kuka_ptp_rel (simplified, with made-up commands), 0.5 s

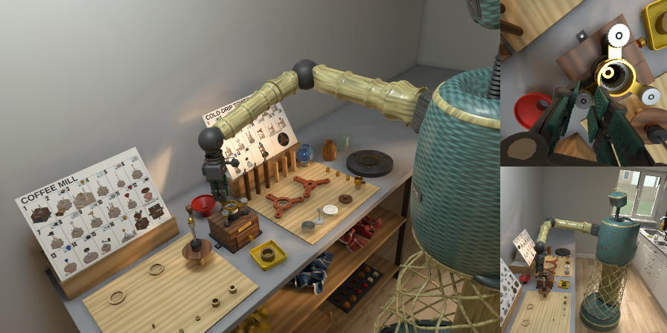R joints 98 52 73 97 -86 -79 -127, 782 -307 170, 0 0 -100, 14 99 0, 23. Torso joints 706. Base. Camera 585 813 968, 6 -85 -52, -99 0 -11

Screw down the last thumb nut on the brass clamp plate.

PTP_REL {A1 0.40, A2 -0.14, A3 -0.59, A4 -0.08, A5 0.21, A6 0.33, A7 45.71}
GRIP(18.3)
